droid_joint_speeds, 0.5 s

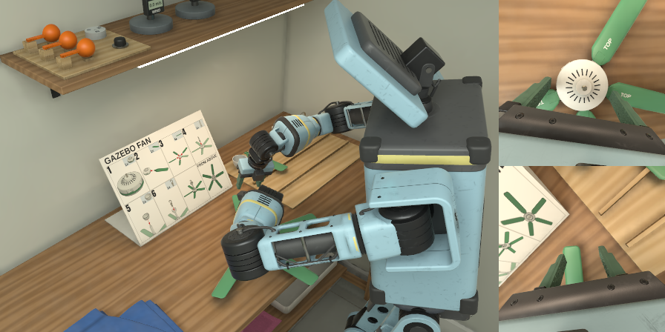R joints 61 39 -67 100 -141 91 107, 499 -249 80, 30 -20 -93, -78 -61 -12, 61. L joints 81 15 -103 98 -128 63 53, 413 -30 47, 26 -23 -94, -65 -76 0, 110. Torso joints 505. Base. Camera 81 1058 1098, 25 -79 -57, -95 -31 0

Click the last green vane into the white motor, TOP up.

[-0.04, 0.54, 0.08, -0.01, 0.37, -0.39, -0.89, 0.44, -0.12, -0.12, 0.11, -0.04, -0.18, 0.37, 0.74, 0.00, 0.000, 0.000, 0.000, 0.000]
